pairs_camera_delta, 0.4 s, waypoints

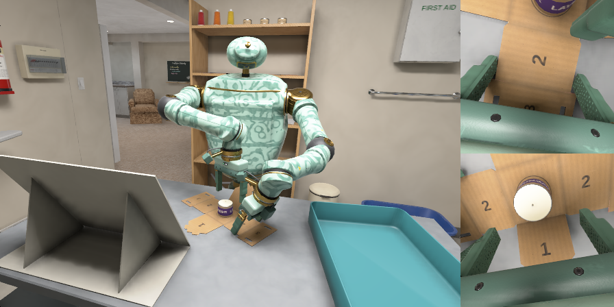R 0 130 831, -2 96 29, -69 -23 69, 102. L 52 213 763, -33 75 57, 73 -18 66, 97. Base. Camera 441, 3 -96 -29

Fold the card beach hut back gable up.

R: position x=-40 y=+31 z=-32 rotation rx=-0.1 ry=+0.1 rz=+0.1 | L: position x=+0 y=+1 z=+1 rotation rx=+0.0 ry=+0.2 rz=-0.1 grip=-2 | base forward=+0 left=+0 turn_left=+0.0
